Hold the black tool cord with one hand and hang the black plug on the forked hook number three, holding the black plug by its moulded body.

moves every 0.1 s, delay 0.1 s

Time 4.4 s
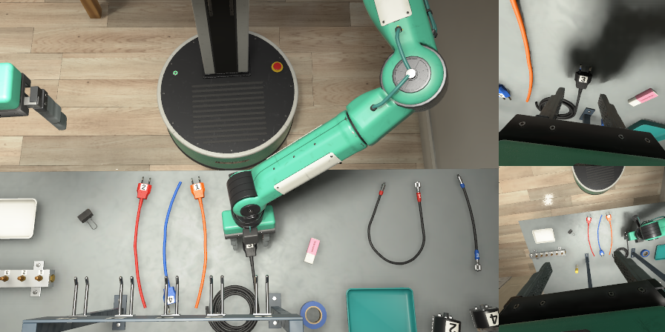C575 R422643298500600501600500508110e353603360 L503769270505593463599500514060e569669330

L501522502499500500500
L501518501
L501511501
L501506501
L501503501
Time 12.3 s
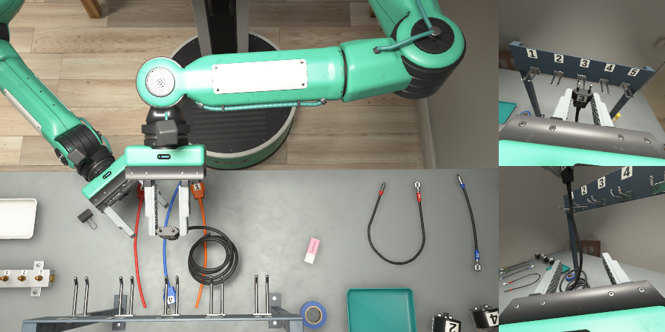C575 R455708275572491431431492429071e352717381 L472667263502537407400500498034e563644328

hold
hold
hold
hold
R503499499
R506499497501500500500
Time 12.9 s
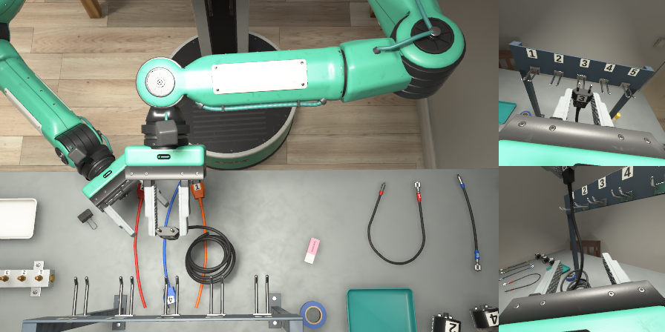C575 R456707275572491431431492429071e352717381 L472667264502537407400500498034e563644328

R510498493501500499500
R513497489501500499500
R517497485502500498500
R519498484502500498500
R518498485502500499500
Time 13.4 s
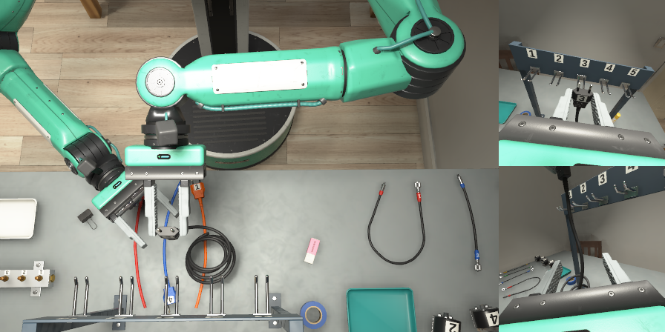C575 R463707268572491431431496428071e359720373 L472667263502537407400500498034e563644328

R515497487501500499500
R511497492501500499500
R507498496
R503498499
hold
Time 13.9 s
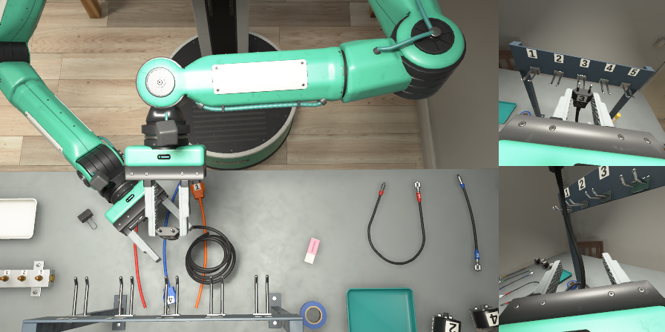C575 R468706264572491431431498428071e364720368 L472667263502537407400500498034e563644328

hold
R501499501500500500460
R502499501500500500460
R501499501500500500460
R501499502500500500460
R501499502500500500470
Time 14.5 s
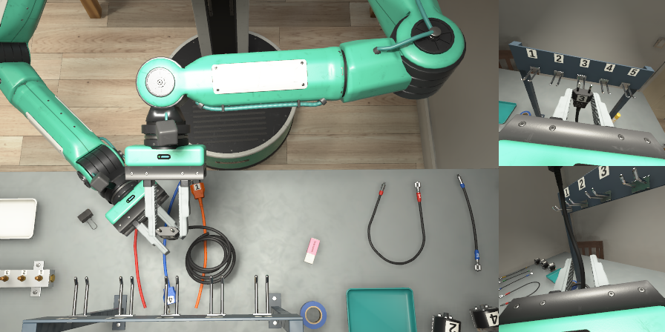C575 R468707264572491431431498428009e364720368 L472667263502537407400500498034e563644328

hold
hold
hold
hold
hold
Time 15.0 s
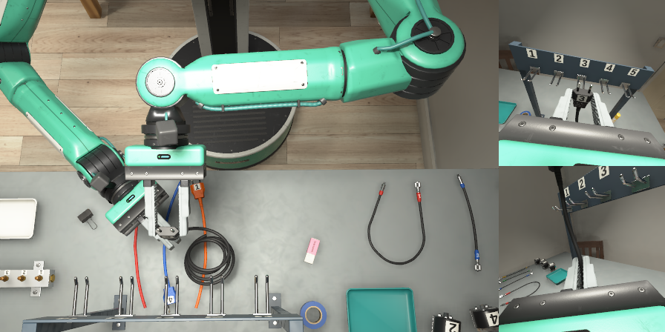C575 R468707264572491431431498428006e364721368 L472667263502537407400500498034e563644328

hold
hold
hold
R501498498 L501498499
R501498495 L501498495
R501498490 L501498490
